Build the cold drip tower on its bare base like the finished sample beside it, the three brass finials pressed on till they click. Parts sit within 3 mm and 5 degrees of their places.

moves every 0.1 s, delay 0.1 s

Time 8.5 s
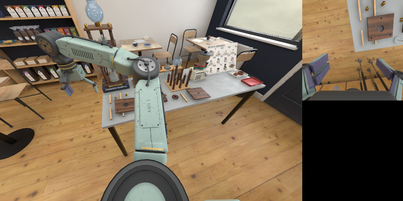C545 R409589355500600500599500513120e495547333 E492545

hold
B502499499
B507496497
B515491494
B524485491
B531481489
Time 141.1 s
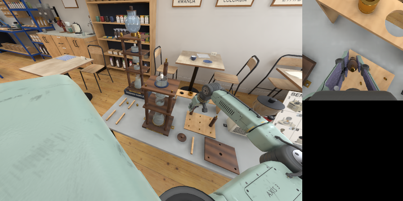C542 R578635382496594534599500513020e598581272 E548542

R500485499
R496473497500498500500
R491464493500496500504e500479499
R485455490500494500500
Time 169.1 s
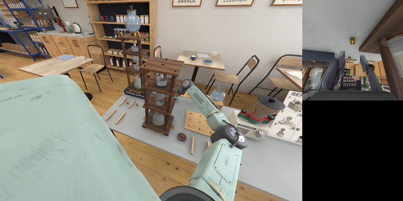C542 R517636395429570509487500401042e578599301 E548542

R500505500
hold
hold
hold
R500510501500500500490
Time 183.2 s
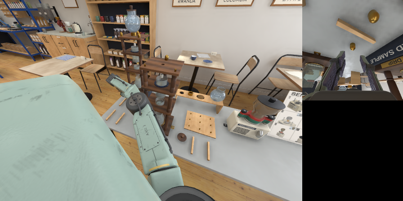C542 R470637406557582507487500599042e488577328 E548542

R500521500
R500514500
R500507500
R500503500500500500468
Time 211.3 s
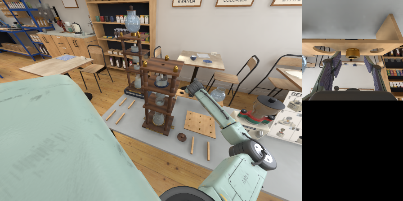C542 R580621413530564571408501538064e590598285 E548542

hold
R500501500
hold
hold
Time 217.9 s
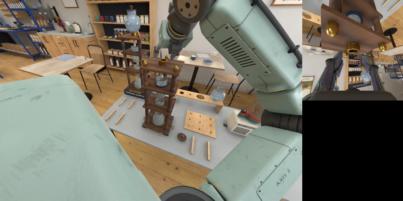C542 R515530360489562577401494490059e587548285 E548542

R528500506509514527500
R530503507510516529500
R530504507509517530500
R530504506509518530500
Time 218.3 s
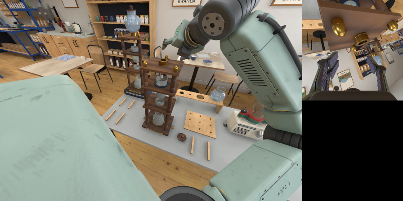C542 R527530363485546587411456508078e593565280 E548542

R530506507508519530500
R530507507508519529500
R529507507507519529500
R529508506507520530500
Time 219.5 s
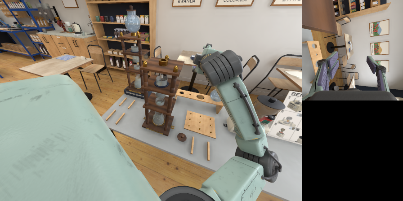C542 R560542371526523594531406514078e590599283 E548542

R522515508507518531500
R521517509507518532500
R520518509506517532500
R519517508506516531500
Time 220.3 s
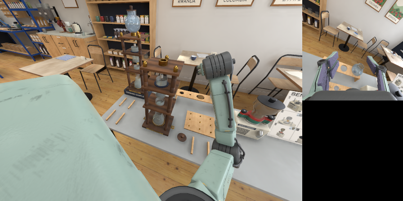C542 R577556378541540582590468470078e578611295 E548542

R521517509505516531500
R521516509505517531500e489501511
R521516508504518531500
R522515508505518531500
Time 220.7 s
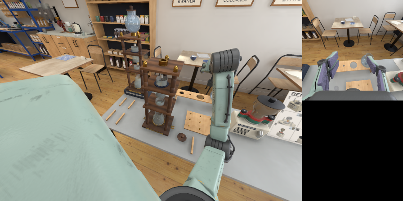C542 R586563382539553575585511448078e573612300 E548542

R522515508505518530500
R522515508506519530500
R521514508506520529500
R521515508506521529500
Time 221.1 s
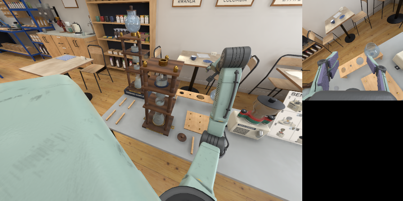C542 R594568385534562570560543433078e569612304 E548542

R522515507506521528500
R521514506506520528500
R520514507506521528500
R519514507506521528500
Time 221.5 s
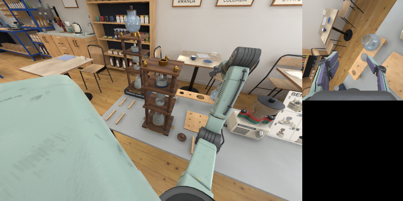C542 R604575388525570567509567426078e565610309 E548542

R518514507506521527500
R518514506506521528500
R518515506506521528500
R516514505505520527500
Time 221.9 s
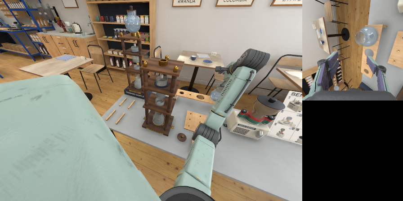C542 R611580391517573566466567434078e563608311 E548542

R510508503503513516500
R504502501501505506500
hold
R499500500
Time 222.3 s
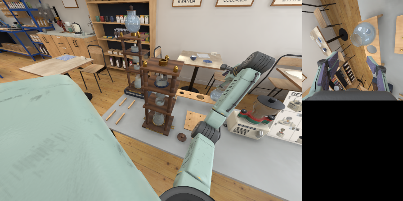C542 R614583392512574567444560443078e562606312 E548542

hold
hold
R506505502501508511500
R513511505503516523500
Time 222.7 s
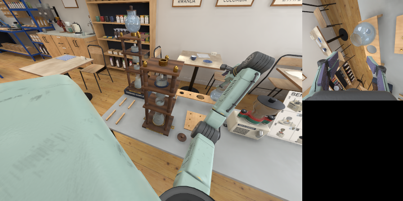C542 R614583392512574567443560444078e562606312 E548542

R516515506503520530500
R515514505503520530500
R514514505502520530500
R513513505502519528500
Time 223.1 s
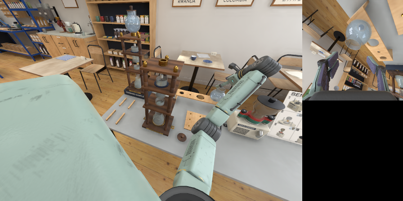C542 R621590394498573568408526470078e562600314 E548542

R510511504501516524500
R508507503501512518500
R504504501501506509500
R502502500501502503500
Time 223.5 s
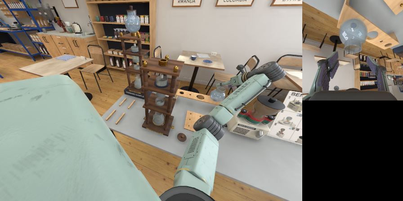C542 R624593396491571570401500487078e564597314 E548542

hold
hold
hold
R499507501
R499514501
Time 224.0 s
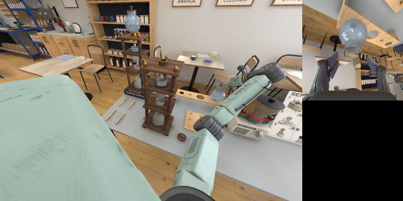C542 R624594396491570570401500487078e563598314 E548542

R499517501
R500513500500500500470
R500507500
R500504500
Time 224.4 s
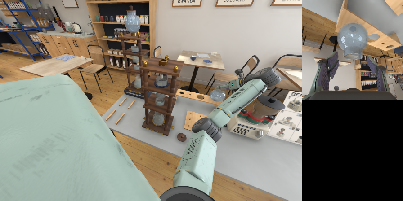C542 R624599396491570570401500487077e562601313 E548542

hold
R499501500
hold
hold
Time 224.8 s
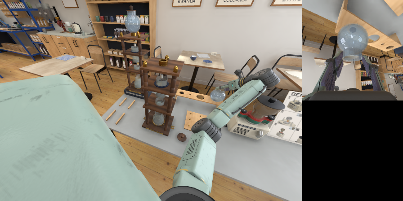C542 R624600396491570570401500487054e562602313 E548542

hold
R500494500500500500493
R500486500500501500504e506492500
R501473500501502499500
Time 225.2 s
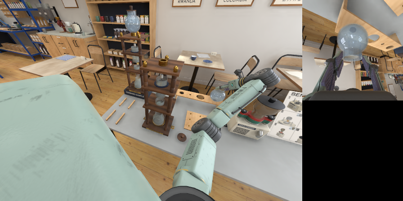C542 R624598396491571570401500487054e563601313 E548542

R502463500502503497500
R504453500505507494500
R505446499507510491500
R505443496507511492500
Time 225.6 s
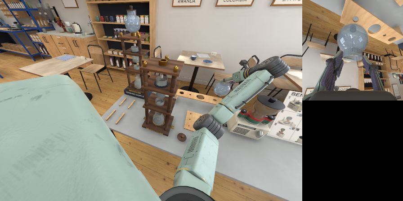C542 R625580396503567575400509496054e562595315 E548542

R506443492506510495500
R506443488504509499500
R505444486503509502500
R503445486501508504500
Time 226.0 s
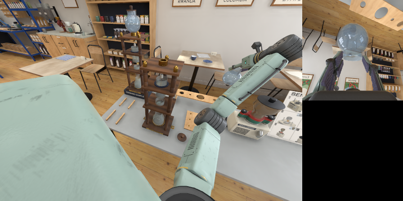C542 R628557392515562577401511511054e563584316 E548542

R500445488500508506500
R495444491499509507500
R490444494498510507500
R483446500498510506500
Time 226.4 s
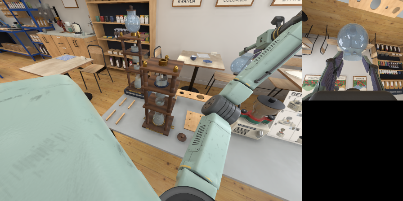C542 R626534388519565574403502523054e564564315 E548542

R477449505498510505500
R468455509499510503500
R462460511500510501500
R455467512500509499500
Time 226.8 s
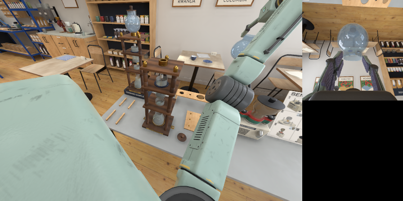C542 R616517390524568569406498535054e559548313 E548542

R452472510500508498500
R449477507500506498500e466492513
R447480503500505498500e458494515
R446485499500503498500e452497516
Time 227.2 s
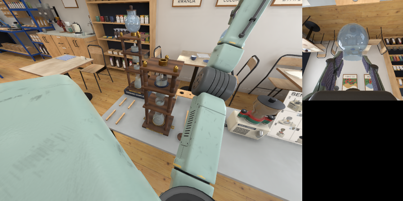C542 R593505394534567566411501546054e542542319 E548542

R445488496500502498500e448499515
R444492492e446500513
R445494488e446500509
R446497485499499500500e444499504
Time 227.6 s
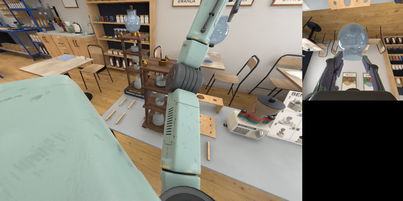C542 R571501391537566566412502547054e520542324 E548542

R446499483498498500500e441497499
R446500481498497501500e441496494
R446501478498496501500e441495490
R448502475498496502500e441493484
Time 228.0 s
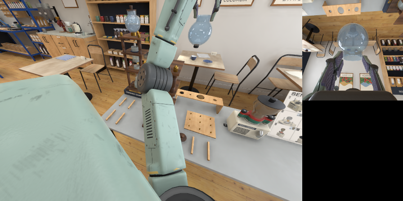C542 R548501383534567566410502544054e496542322 E548542

R451503475498496502500e444492480
R461503479498496502500e455492479
R472503485498497501500e468493483
R485502492498498501500e481493487
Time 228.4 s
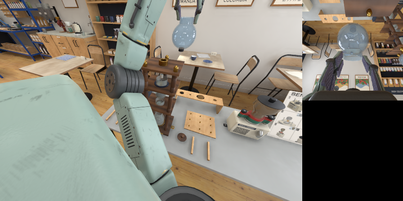C542 R533502375529569566408500540054e480540316 E548542

R492501496e489494492
Re496497496
hold
hold
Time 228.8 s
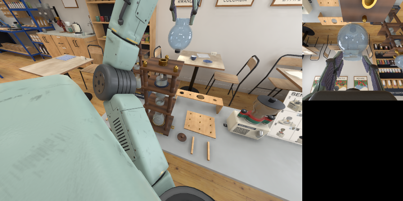C542 R530502373528570565408500539054e474538313 E548542

R500499500
hold
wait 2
R491499493e489498493
R481500485e477498485
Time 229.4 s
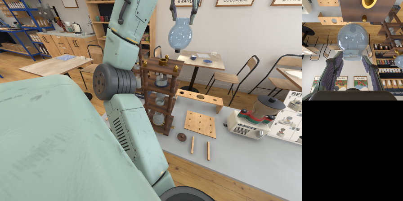C542 R530502373528570566408500539054e473538312 E548542

R471499478e472501483
R469499477e473502482
R471500478e473501480
R475502481e476501481
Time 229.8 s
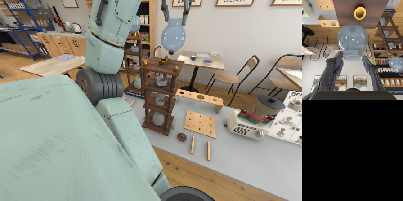C542 R520502366528570566408500538054e464538306 E548542

R484505487e482503486
R493510495e487504491
R499512500e490504493
R500512500e491504494
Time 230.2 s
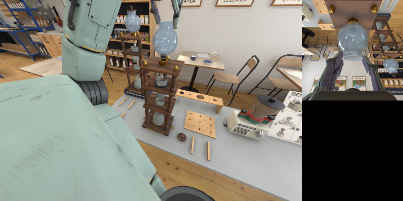C542 R513504361528570566408500539054e456540300 E548542

R500511499e491504493
R500511500e491503493
R500507500
hold
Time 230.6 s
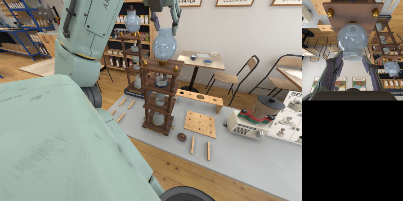C542 R513510361528570566408500538054e451542297 E548542

hold
hold
R500501501500500500515
hold
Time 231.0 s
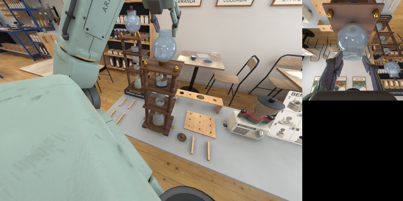C542 R513510361528570566408500539054e451542297 E548542

hold
hold
hold
hold
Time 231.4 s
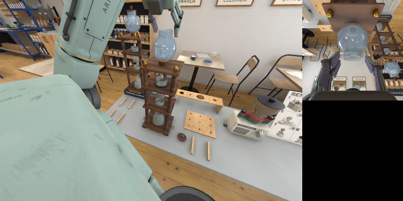C542 R513510361528570566408500539069e451542297 E548542

R500487499
R500476496499500499474e515486506
R503482479495502494500e504489496
R505500461491504489500e487500485
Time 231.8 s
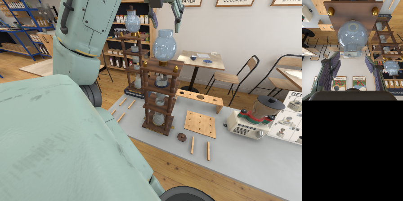C542 R513504359529570565408502539065e454538298 E548542

R504516451487502485500e472506472
R505525452483497484500e472511472
R507535459478490486500e478512478
R509541466475485489500e485511486
